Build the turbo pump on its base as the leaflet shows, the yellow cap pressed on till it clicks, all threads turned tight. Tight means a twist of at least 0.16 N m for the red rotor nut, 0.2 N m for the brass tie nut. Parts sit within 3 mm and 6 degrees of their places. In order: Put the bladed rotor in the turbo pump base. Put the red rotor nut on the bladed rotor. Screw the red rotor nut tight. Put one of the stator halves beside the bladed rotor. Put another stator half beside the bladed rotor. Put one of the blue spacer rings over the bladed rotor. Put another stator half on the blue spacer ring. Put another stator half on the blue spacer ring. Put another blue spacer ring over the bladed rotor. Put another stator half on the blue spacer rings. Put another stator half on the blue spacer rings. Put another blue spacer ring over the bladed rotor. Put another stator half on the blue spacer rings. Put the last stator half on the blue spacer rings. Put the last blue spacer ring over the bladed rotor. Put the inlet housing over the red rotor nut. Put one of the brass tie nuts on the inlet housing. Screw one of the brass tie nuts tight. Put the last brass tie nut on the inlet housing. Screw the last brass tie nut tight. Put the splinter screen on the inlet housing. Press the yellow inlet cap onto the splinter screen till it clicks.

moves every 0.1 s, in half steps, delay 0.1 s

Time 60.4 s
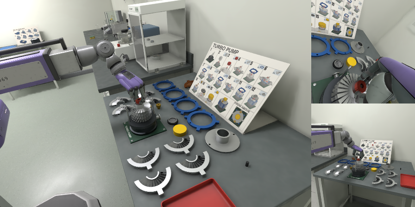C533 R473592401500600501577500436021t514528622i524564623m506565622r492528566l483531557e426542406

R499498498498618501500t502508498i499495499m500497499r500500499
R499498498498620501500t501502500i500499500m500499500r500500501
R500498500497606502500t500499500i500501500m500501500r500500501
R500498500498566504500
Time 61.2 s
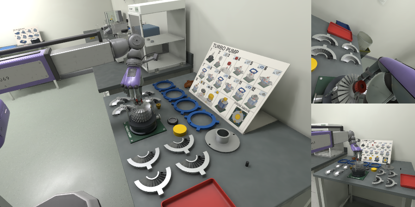C533 R473592401500600500480499402025t514527622i524566623m507567623r492528566l483531557e452542419

R499498498500498500500t500498500m500502500r500500502l500500502
R499498498500466500500r500500503l499501505
R499498498500422500500t501501500r499503506l499500506
R497498500502394499500r499502506l500501509
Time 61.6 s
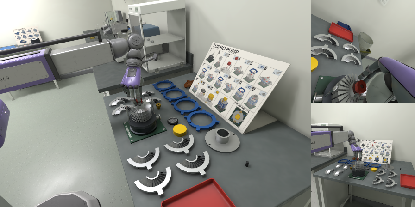C533 R473592401500600500487499401032t514523622i524570623m507570623r492528568l483531559e450542419

R496498498502384499500m500501500r499502505
R497498500502384499500r500501503l500501504
R498498497500380497500r500501503l500501502
R499498498500382497500l500501502
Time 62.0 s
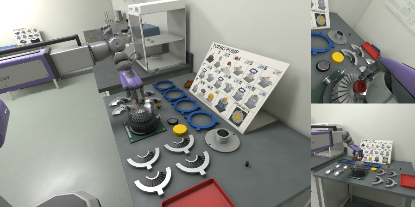C533 R473592402499600500557501418031t515524622i524571623m507571623r491531575l482532567e432542412

R498498497500382497500r500500502
R498496497500382497500l500500502
R498496497503382498500
R500496497503384498500
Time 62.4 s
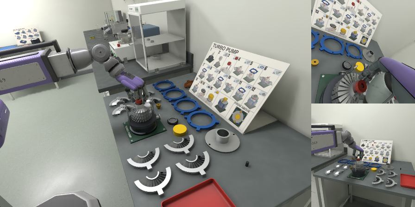C533 R473592402499600499599501484032t515524622i524571623m507571623r491531578l482533569e421542395

R500498497503384498500l500500501
R500498497502384499500
R500498497503382500500t500501500i500496500m500499500l500500501
R502498499503382500500t500505500i500493500m500496500
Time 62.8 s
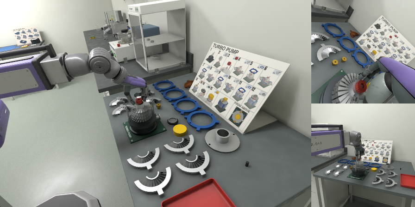C533 R472592401500600499586501550032t515524622i524571623m507571623r491531578l482532570e427542379

R502498499504384502500t500505500m500495500
R500498497503418500500t500505500m500495500
Rt500504498i499495499m500499499
R499498498501526502500t502520492i498487497m499492496r500499497l501500498
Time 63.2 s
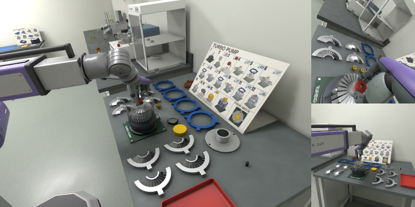C533 R473592401501600499522500597023t515528622i524565623m507566623r491531578l482532570e445542372

R497498500500578503500t504532485i497480494m499485493r500499496l502499496
R497498500500608500500t504533485i497480494m499485494r500499496
R497498500500616500500t505532485i496479494m499485494r500499496l502499496
R499498498499618498500t505530485i496481494m499486494r500499496l501499496
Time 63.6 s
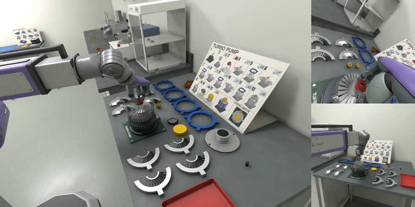C533 R473592401499600499557501582019t514531621i525563623m506565621r492531575l483531566e435542374

R500498500499618498500t505527488i496483495m500488495r500499496l501499496
R500498500499618498500t505521491i497486496m500491497r500499496l501499496
R499498498499616498500t504516494i497489497m500494498r500499496l501500496
R499498498499618498500t504511496i498492498m500497499r500499496
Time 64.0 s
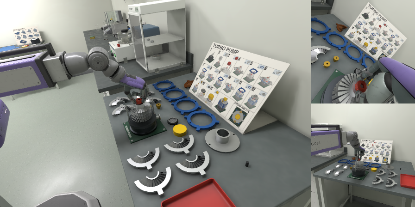C533 R473592401498600500599502517019t514530621i525563623m506565622r492529571l484530561e422542387

R499498498496618498500t503508498i498493499m500498500r500499496
R500498500497618500500i498492498r500500496l500501499
R500498500497618500500t502514495i498489497m500495498l500501499
R499498498498618501500t502518494i498488497m500493497r500500497
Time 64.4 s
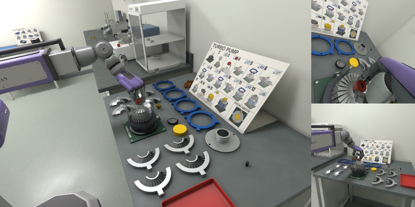C533 R473592401500600501581501442021t515529622i524564623m506565622r492528567l484530558e425542404

R499498498497618502500t502516495i498490498m500494498
R499498498497620502500t501506498i499496499m500498499r500500499
R499498498500616503500t500499500i500501500m500501500r500500501
R499498498500582503500
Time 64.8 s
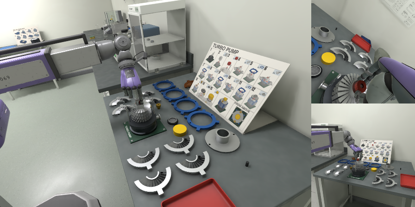C533 R473592401501600501515500401020t515529622i524564623m506565622r492528565l483531557e442542417

R499496498500540503500t500499500i500501500m500501500
R499498498t501499500i500501500m500501500
Rt501498500i499502500m500503500
Rt501497500i499503500
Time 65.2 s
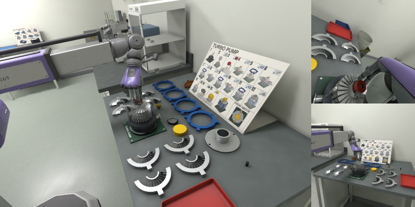C533 R473592401500600500478500402025t514527622i525566623m506566622r492528567l483531557e452542419

Ri500503500
R499498498500472500500t500499500i500503500r500500503l499500502
R499498498500430500500m500501501r499501506l500499506
R497498500500396500500l500499507
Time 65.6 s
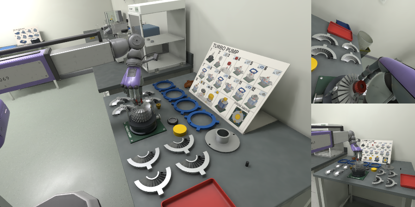C533 R473592401500600500483500401030t515524622i524570623m506569622r492528567l483531558e451542419

R497498500500384500500r499502507l499501507
R497498500499382498500m500501500r500501503l500501504
R498498497500382497500r500501503
R498498497502380499500r500501502l500501502
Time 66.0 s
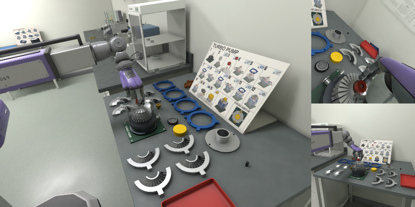C533 R473592402499600500553501416031t515524622i524571623m506570623r491530575l482531565e433542412

R498496497502382499500r500501502l500501502
R499496498503382498500l499501505
R499498498503384498500
R499498496503382498500l500500502
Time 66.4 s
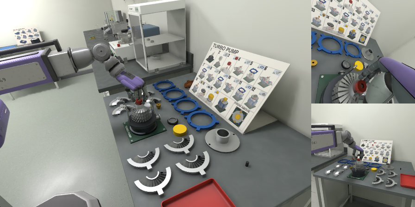C533 R473592402498600499598502479031t515524622i524571623m506571623r491531577l482532568e422542396

R499498496503382498500l500500501
R500498497503380498500
R502498499503382498500i500498500
R502498499503380500500t500503500i500495500m500496500
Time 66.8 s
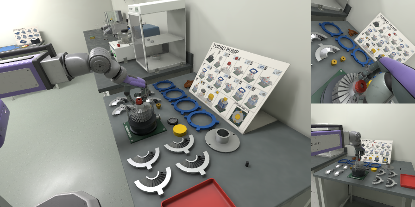C533 R472592401499600499583502555031t515524622i524571623m506571623r491531578l482532570e427542379

R500496497503382500500t500505500i500493500m500495500
R500496497503410500500m500495500
R499498498503450500500t500504500i500498500m500496500
R499500498503484500500t500508498i499493499m500496499l501500500
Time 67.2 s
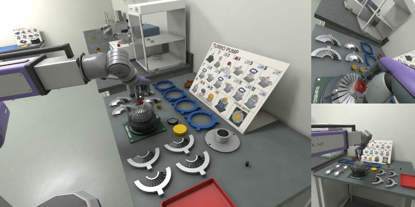C533 R473592401501600499524501597024t515527622i524566623m506567623r491531578l482532570e444542372

Rt502525490i498484496m500488495r500499496l501500497
Rt504534484i497479494m499483492l502499496
Rt503525490i497485496m500488495r500499496
Rt503522491i497486496m500489495r500499496l502500496
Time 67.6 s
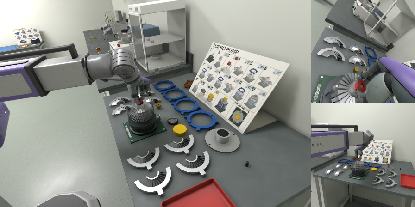C533 R473592401501600500517500599019t515530621i525564623m506564622r491531576l482532568e446542371

R500498500500510500500t503519493i497488497m500491496r500499496l501500496
R500498500500548500500t503517494i498489498m500492497r500499496l501499496
R499498498500588500500t502516494m500493497r500499496l501499496
R499498498500612500500i498490498m500494498r500499496l501500496
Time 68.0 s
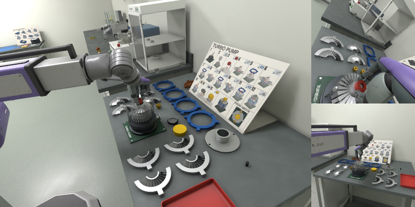C533 R473592401500600500528500596020t516529622i524564623m506564622r492529572l483531563e443542372

R499498498499618498500i498490497m500493497r500499496
R499498498499620498500t502518493i498489497m500492497r500499496l500500498
R498498501499618498500t503521492i497486496m500490496r500500496l500500498
R500498500499618498500t504526488i497483495m499487494
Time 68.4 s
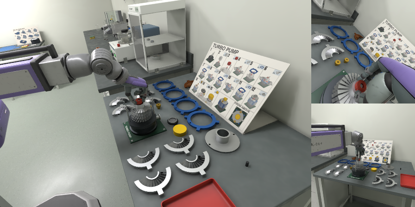C533 R473592401499600500587501549020t515530621i525564623m506565622r492528568l484531558e426542380

R500498500499616498500t504530486i496481494m499485493r500500497
R500498500496618498500t504531485m499485493r500500497
R500498500496618498500t504533484i496479493m500484493
R500498497497618500500t504531485i497479494r500501498
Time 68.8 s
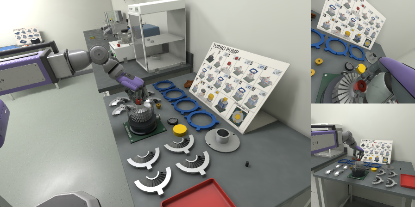C533 R473592401499600501596501473019t515530621i524564623m506564622r492528565l483531556e422542397

R500498497498618501500t504530486i497480494m500485494
R500498497498620501500t504528488i497482495m499487495
R500498500497620502500t502519493i497489497m499491497
R499498498497620502500t501506498i499497499m500497499r500499500
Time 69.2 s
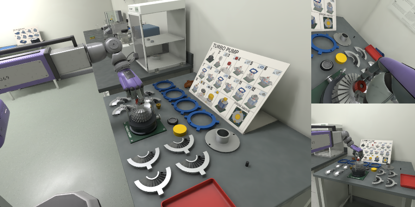C533 R473592401500600501548501412019t515530621i525563623m506564622r492529564l483531556e433542413

R499498498500608503500t500500499i500501500m501500500
R500498497500568503500t500499500m501501499
R500498497500528503500i500501500
R499498498t501500500m500501499r500501500
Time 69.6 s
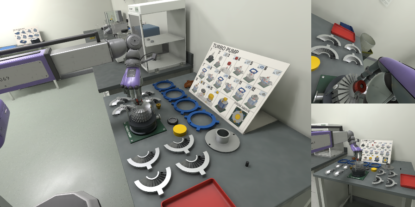C533 R473592401500600500482500402023t514527621i525565623m507566623r492528565l483530556e451542419

Rt501498500i500503500m500503500
Rt501496500i499506500m500506501r500500503l500500505
R499498498500472500500t500497500i499505500r499500503
R499500498500430500500t500499500m499502501r499502508l499501509
